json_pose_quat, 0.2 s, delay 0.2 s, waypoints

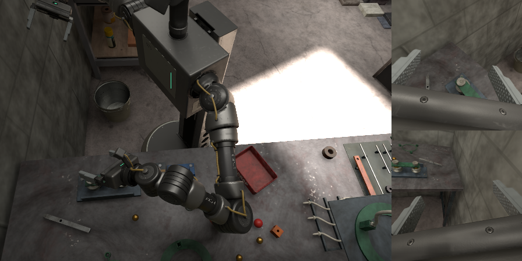R 400 -336 365, 69 64 -34, 72 -56 41, 110. L 499 202 295, 45 -80 -41, -87 -28 -41, 110. Base. Camera 491 579 1080, -35 -33 -88, -79 61 9
{"right": {"position": [0.400, -0.336, 0.365], "rotation": [0.086, -0.676, -0.463, -0.567], "gripper": 0.110}, "left": {"position": [0.499, 0.202, 0.295], "rotation": [0.161, 0.606, -0.579, 0.521], "gripper": 0.110}, "base": [0.000, 0.000, 0.000]}

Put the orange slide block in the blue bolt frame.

{"right": {"position": [0.402, -0.334, 0.365]}, "left": {"position": [0.500, 0.203, 0.295]}, "base": [0.000, 0.000, 0.178]}
